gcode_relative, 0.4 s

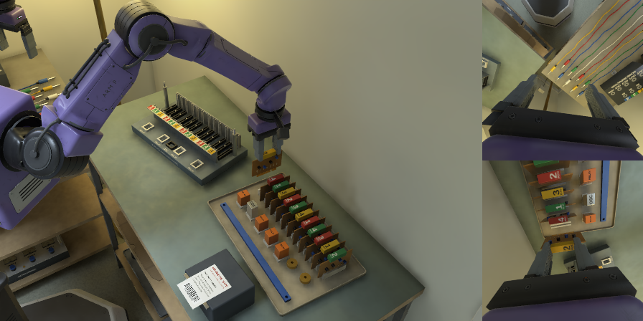R 455 -542 147, 1 0 -100, -79 61 -1, 43. L 443 217 266, 0 0 -100, 0 100 0, 94. Base. Camera -434 -858 1018, 66 29 -69, 40 -91 0

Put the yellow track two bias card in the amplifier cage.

T1 G91 G1 X29.7 Y71.1 Z40.9 A0.2 B0.1 C4.2 S30.0
